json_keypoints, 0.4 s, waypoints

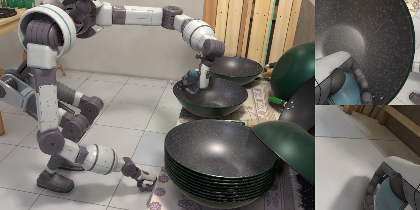R 542 -6 0, 3 2 -100, 85 52 4, 0, tips 24 46 134, 27 68 136, 9 54 93. L 708 86 637, -80 23 -55, -50 24 83, 3, tips 24 -41 133, 27 -75 135, 9 -54 93. Base. Camera 923 -1478 1347, -20 87 -46, 97 23 2
{"right": {"points": [537.6, -8.1, 119.6, 533.3, -11.0, -0.7, 550.3, -0.5, 0.1], "thumb": [24.0, 46.0, 133.5], "index": [27.5, 68.1, 135.7], "middle": [8.8, 54.3, 92.9]}, "left": {"points": [804.1, 58.0, 703.9, 702.4, 88.5, 646.9, 713.9, 83.0, 628.0], "thumb": [23.9, -41.4, 133.5], "index": [26.5, -75.1, 135.3], "middle": [8.9, -54.3, 92.9]}, "base": [0.0, 0.0, 0.000]}

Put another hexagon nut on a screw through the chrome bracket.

{"right": {"points": [537.5, -8.2, 121.7, 533.1, -11.2, 1.4, 550.1, -0.7, 2.1], "thumb": [24.2, 49.2, 132.0], "index": [28.1, 65.2, 133.7], "middle": [8.9, 53.7, 87.5]}, "left": {"points": [804.3, 58.0, 703.7, 702.6, 88.5, 646.7, 714.0, 83.0, 627.8], "thumb": [24.0, -41.3, 133.5], "index": [26.2, -75.3, 135.3], "middle": [8.9, -54.2, 92.9]}}
